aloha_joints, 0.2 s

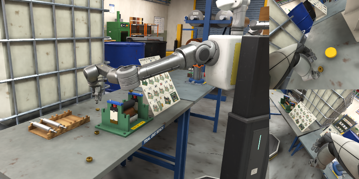R joints 81 123 -72 127 136 -58 -40, 408 -447 351, 0 0 -100, 57 82 0, 34, tips 14 26 134, 25 76 136, 7 76 136, -11 76 131. L joints 5 72 -3 86 92 -59 -33, 541 637 77, -1 -1 -100, -90 44 0, 42, tips 14 -22 134, 26 -80 135, 7 -80 135, -11 -43 71. Torso joints 718. Base. Camera -851 1033 539, 87 -41 -26, -42 -91 2
[0.086, 1.261, -0.053, 1.503, 1.608, -1.028, -0.572, 0.40, 0.014, -0.022, 0.134, 0.026, -0.080, 0.135, 0.007, -0.080, 0.135, -0.011, -0.043, 0.071, 1.406, 2.154, -1.265, 2.216, 2.368, -1.019, -0.696, 0.33, 0.014, 0.026, 0.134, 0.025, 0.076, 0.136, 0.007, 0.076, 0.136, -0.011, 0.076, 0.131, 0.718, 0.000, 0.000, 0.000]

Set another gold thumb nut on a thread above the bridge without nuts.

[0.082, 1.249, -0.066, 1.509, 1.554, -0.982, -0.513, 0.41, 0.013, -0.021, 0.134, 0.026, -0.080, 0.135, 0.007, -0.080, 0.135, -0.011, -0.043, 0.071, 1.407, 2.154, -1.265, 2.216, 2.369, -1.019, -0.697, 0.33, 0.015, 0.026, 0.134, 0.025, 0.076, 0.136, 0.007, 0.076, 0.136, -0.011, 0.076, 0.131, 0.718, 0.000, 0.000, 0.000]
